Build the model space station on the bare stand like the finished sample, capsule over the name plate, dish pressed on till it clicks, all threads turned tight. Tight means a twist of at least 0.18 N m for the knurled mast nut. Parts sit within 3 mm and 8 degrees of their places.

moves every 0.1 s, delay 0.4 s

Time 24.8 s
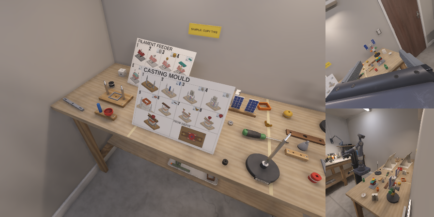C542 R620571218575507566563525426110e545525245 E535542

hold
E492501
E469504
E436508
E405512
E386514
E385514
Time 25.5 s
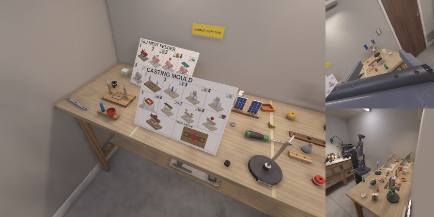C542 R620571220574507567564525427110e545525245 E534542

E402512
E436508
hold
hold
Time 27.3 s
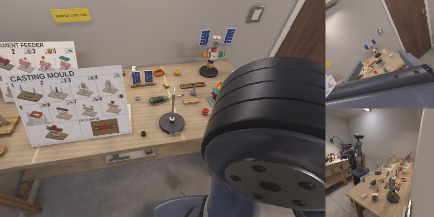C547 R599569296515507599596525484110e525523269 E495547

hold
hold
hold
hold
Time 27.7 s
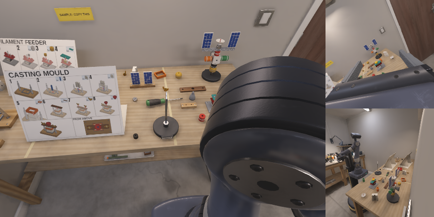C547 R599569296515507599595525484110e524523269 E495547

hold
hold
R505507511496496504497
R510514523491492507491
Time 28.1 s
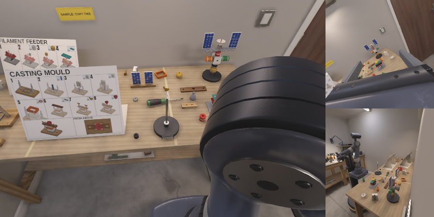C547 R599569296515507599596525484110e525523269 E495547

R514521536487488509500
R515526545484486510495
R512527549483487508500
R508526551484488505495
R504525552485489503500
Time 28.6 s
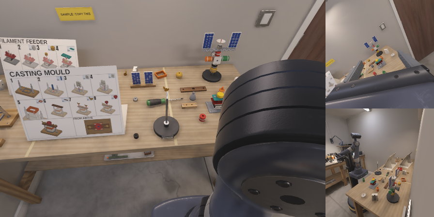C547 R602573303506516599595530489101e531522265 E495547

R501524553486490501496
R496522553487491499500
R493521553488492498496
R489519554490492496500
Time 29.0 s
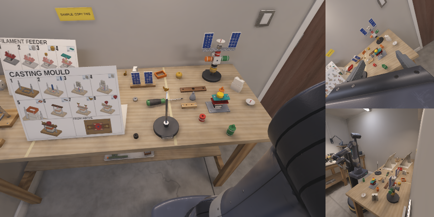C547 R607584324484538591592539500091e544522264 E495547

R486518553491492495497
R483516552492493495500
R480515552494493495496
R476514550495494494500
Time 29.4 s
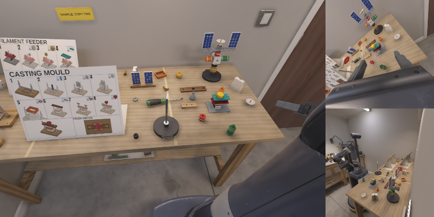C547 R605594346473555579592538505083e554523271 E495547

R473513549496494494497
R469512548497494494500
R468511546498494494497
R464509545499494493500
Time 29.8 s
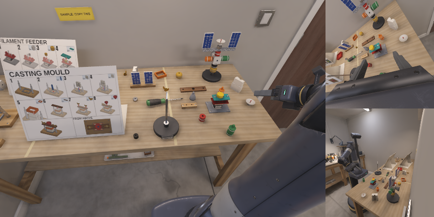C547 R598601368469566569594532512076e558526281 E495547

R462508543500494494497
R460508541501495494500
R459508540501495494500
R458507540502494495500
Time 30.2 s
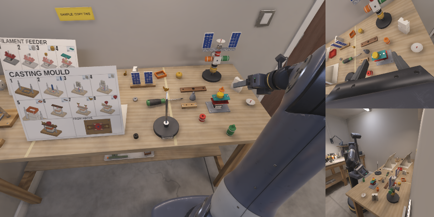C547 R585607388469572562595524519070e558529292 E495547

R458507540503494496496
R460509541503495496500
R461510542504496496500
R464512543504496497500
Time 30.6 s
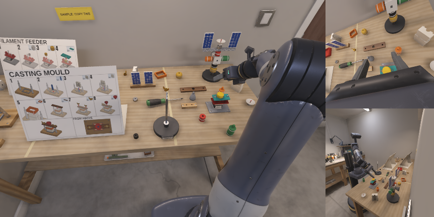C547 R568611406471574560595515527067e554532303 E495547

R467514544504496498500
R472518546505496498500
R475522546505497498500
R476525544504497498500
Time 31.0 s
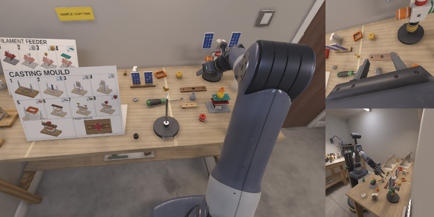C547 R550616427471573561593508535063e550540316 E495547

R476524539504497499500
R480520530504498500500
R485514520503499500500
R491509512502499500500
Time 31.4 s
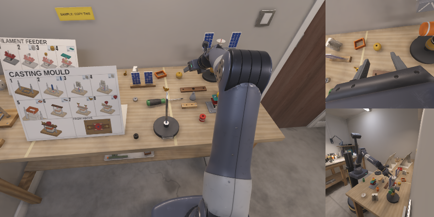C547 R539625447470571564591502540063e546553332 E495547

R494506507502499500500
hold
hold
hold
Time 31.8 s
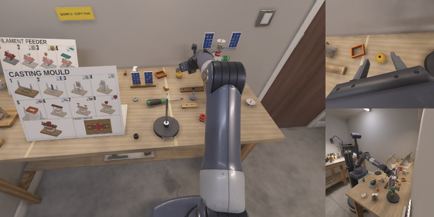C547 R532632456469569565591501542063e543564339 E495547

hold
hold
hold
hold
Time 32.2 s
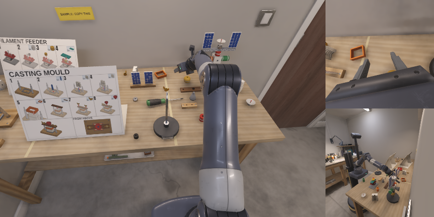C547 R531633458468568566590500543063e543565340 E495547

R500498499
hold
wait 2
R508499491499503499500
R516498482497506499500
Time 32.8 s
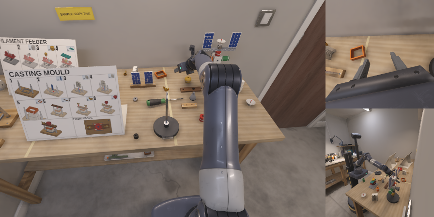C547 R531633458468568566590500543063e543565340 E495547

R522496474496508499500
R523498470495509498500
R519498473496508498500
R514499480498506499500
R509500486498504499500
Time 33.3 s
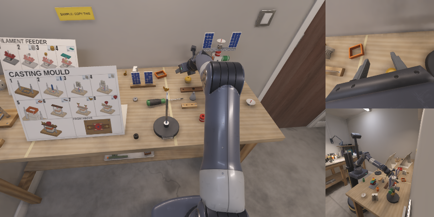C547 R537633451474571566593501536063e544558336 E495547

R506499490
hold
R501499498
hold
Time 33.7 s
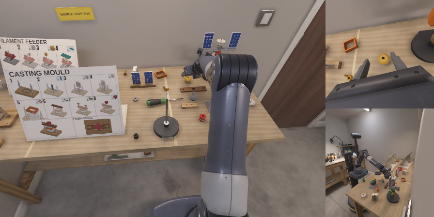C547 R543632443481574565596500528063e545551330 E495547

hold
hold
R500509502503505501500
R499519505506508502500
R499524508506508501500
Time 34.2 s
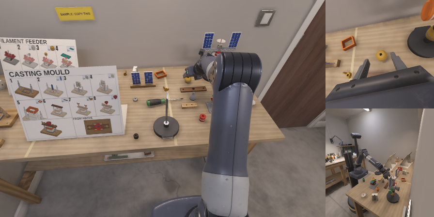C547 R544632441482575564596500527063e545551329 E495547

R500522511505507501500
R498518511
R498511510
R499504506
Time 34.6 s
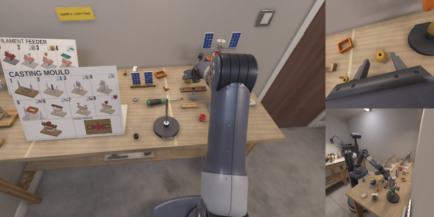C547 R543639444487570570598500518063e544553332 E495547

R500501501
hold
R501499499501500500460
R501499499500500500460
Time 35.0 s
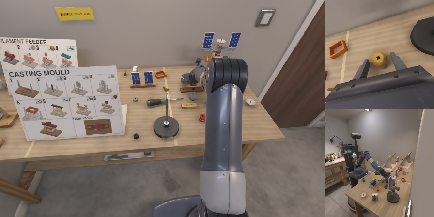C547 R543645448489569572599500515063e543558336 E495547

R500499499500500500460
R500499499500500500460
R500499499500500500460
hold
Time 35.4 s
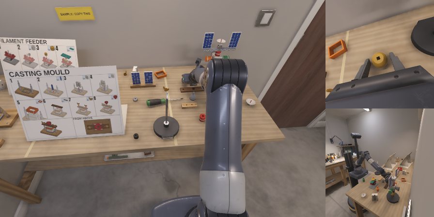C547 R543645448489568572599500515048e543558336 E495547

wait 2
R500488498
R500476495499498499500
R499469482496492498500
R498469467492486497500
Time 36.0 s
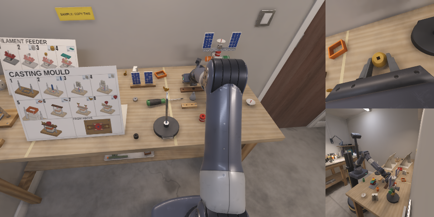C547 R543645448489568572599500515040e543558336 E495547

R495469456491481496500
R493471451491479497500
R492472449492478498500
R491472449494477499500
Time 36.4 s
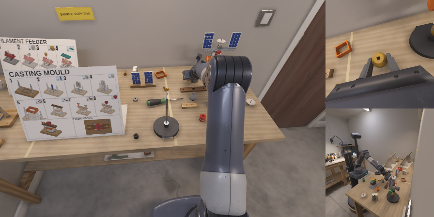C547 R542635443485571568597499523040e544550328 E495547

R489471449495477501500
R488471449496477502500
R488471448497477502500
R488471448499478503500
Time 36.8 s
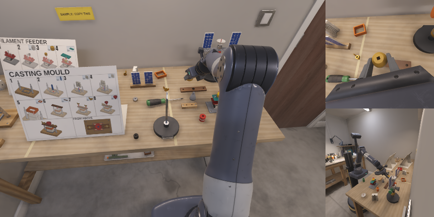C547 R539623422470579553586499551040e546538315 E495547

R487471448500478503500
R487471449501478504500
R487472449501478505500
R488472449502478506500
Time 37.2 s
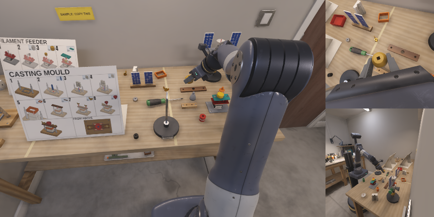C547 R534611401453580536564503576040e546531302 E495547

R488473450503479506500
R488474453504481506500
R491479462503484505500
R494485472502488504500
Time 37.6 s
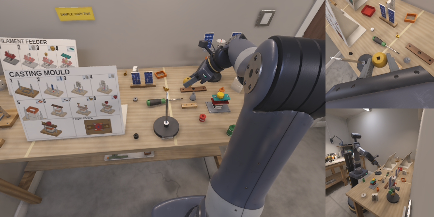C547 R528598379439576521537504593040e545526289 E495547

R496491482501492503500
R498494489501495502500
R499497495
hold
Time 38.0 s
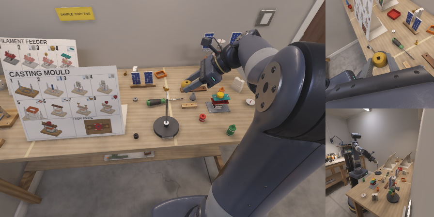C547 R524589362430571508512501599040e543523279 E495547

R500500500500500501500
hold
hold
hold
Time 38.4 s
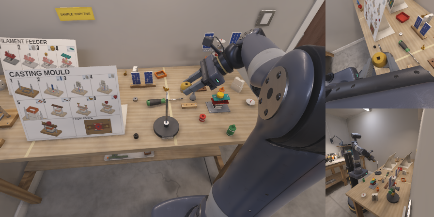C547 R522587357428569504506500600040e542523278 E495547

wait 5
R490500501
R479500502
R472500503
R471500503
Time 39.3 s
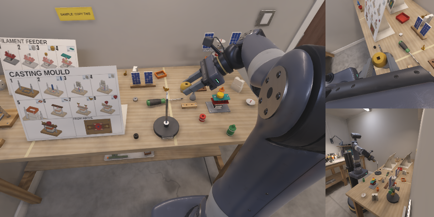C547 R522587358427568504506500600040e543523278 E495547

R474503502
R481505501
R490507501
R497509500
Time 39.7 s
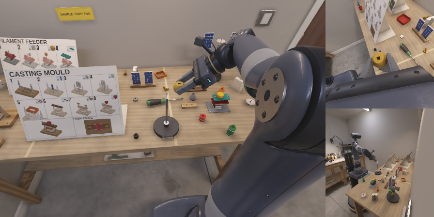C547 R512587359427569504506500600040e541523277 E495547

hold
R501502499
hold
hold
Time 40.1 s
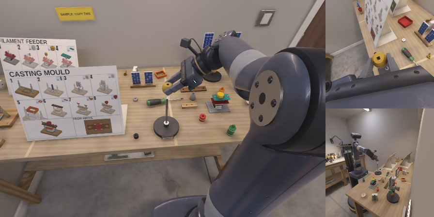C547 R506590360427568504506500600040e540523278 E495547

R501506500
R500513500
R500515500
R500513499
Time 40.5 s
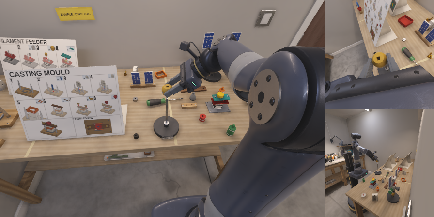C547 R506591359427568504506500600040e540523278 E495547

R501510500
R501508500
hold
R501501499
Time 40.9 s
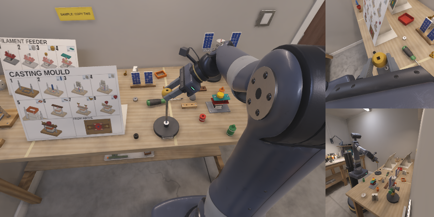C547 R506597359427568504506500600040e540523280 E495547

hold
hold
R501511499
R501524499
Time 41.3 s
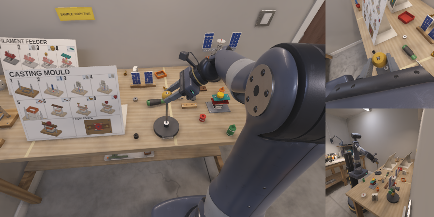C547 R506599360427568505506500600040e540524281 E495547

R501534499
R501540499500500499500
R501543499
R501543500
R501542500
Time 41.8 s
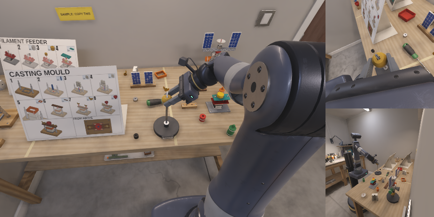C547 R506607360427568505506500600040e541525285 E495547

R501539500
R502530499
R502519499
R502509499
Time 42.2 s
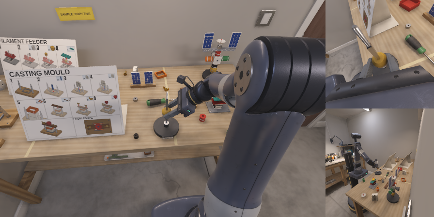C547 R506626360427568504506500600040e542528297 E495547

hold
hold
R501503500500500498518
hold
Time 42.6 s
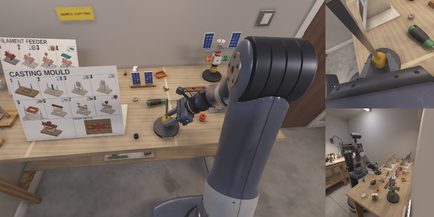C547 R506634360426568505506500600040e543531303 E495547

hold
R501499499500500500500
R505495499
R513488499
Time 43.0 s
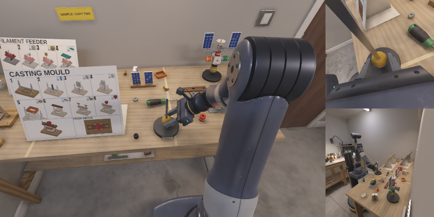C547 R506635360427568505506500600055e543531303 E495547

R520480498
R526474498
R524475498
R518481499
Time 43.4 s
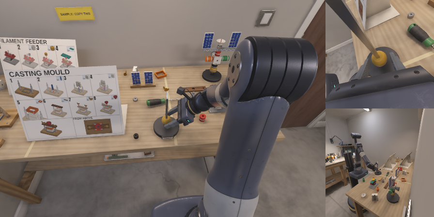C547 R509633360427568505506500600058e543530302 E495547

R510489499
hold
hold
hold
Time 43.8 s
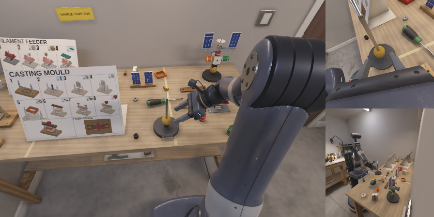C547 R518624359427568505506500600058e546528295 E495547

R500490502
R500479505500500501500
R500467506
R500458506501500501500
R500451504501500501500
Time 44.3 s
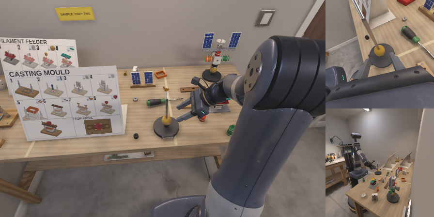C547 R519622359427568505506500600058e546527294 E495547

R500450502500500501500
R500449499
R500450496500500500497
R500455493500500500497
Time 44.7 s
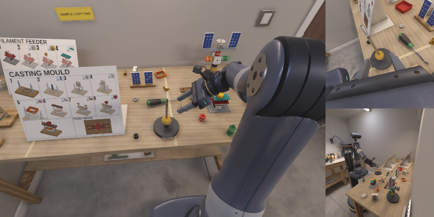C547 R519607362427568505506499600058e544525287 E495547

R500461493
R500473494499500499500
R500483496
R500493498
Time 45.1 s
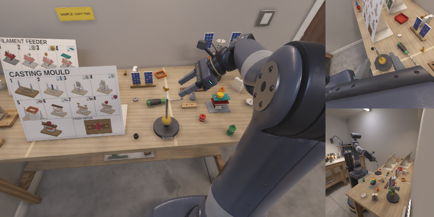C547 R519585361427568505507499600055e542523279 E495547

hold
hold
hold
B500503500
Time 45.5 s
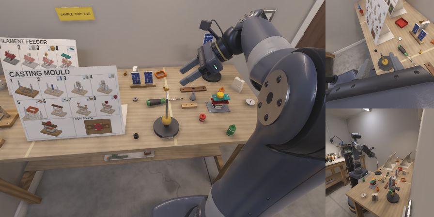C547 R519575359428569505507500600055e541523276 E495547

B501510500
R499499499 B501517500
B502524500
B502530499
B503537499
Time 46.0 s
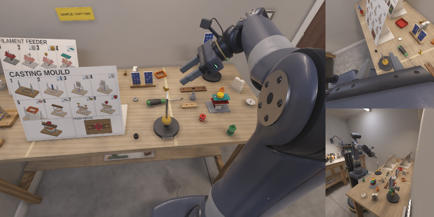C547 R519575359427569505507500600055e540523276 E495547

B503543499
B504548499
B504553499
B504558499
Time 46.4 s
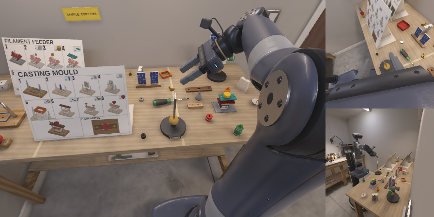C547 R519575359427569505507500600055e541523276 E495547

B505562499
B505565499
B505568499
B505570499
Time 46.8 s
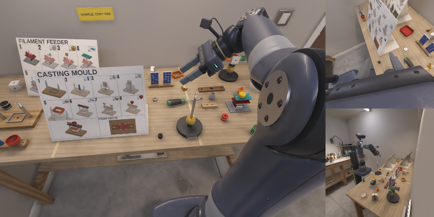C547 R519575359427569505507500600055e541523276 E495547

B505571499
B505572499
B506573499
B506572499
